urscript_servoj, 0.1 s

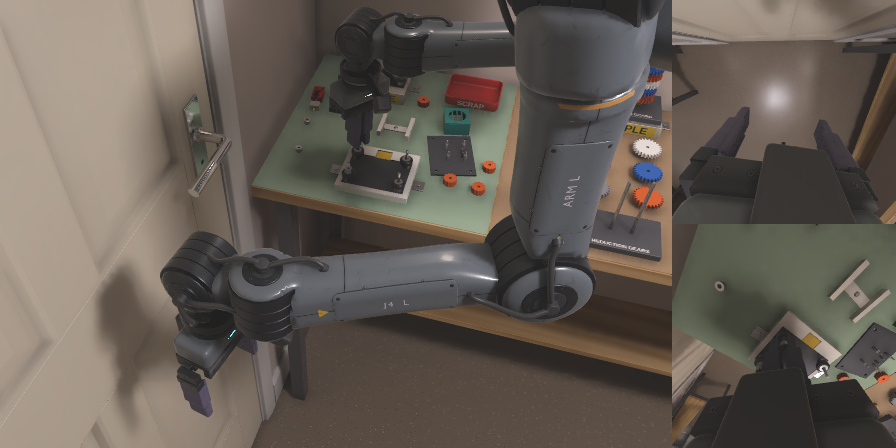R joints -2 0 -18 91 16 -89 31, 402 -146 61, 0 0 -100, -48 -88 0, 11. L joints -10 -6 31 101 -27 -90 -4, 330 380 70, 0 0 -100, 0 -100 0, 94. Torso joints 786. Base. Camera -23 729 852, 33 -61 -72, -88 -47 0
servoj([-0.0419, 0.0058, -0.3201, 1.5909, 0.2847, -1.5470, 0.5375]) # right
rq_move(225) # right
servoj([-0.1681, -0.1012, 0.5343, 1.7680, -0.4679, -1.5722, -0.0752]) # left
rq_move(0) # left
set_torso([0.786])
set_base([0.000, 0.000, 0.0000])

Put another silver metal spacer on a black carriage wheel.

servoj([-0.0406, -0.0028, -0.3142, 1.5592, 0.2816, -1.5170, 0.5344]) # right
rq_move(255) # right
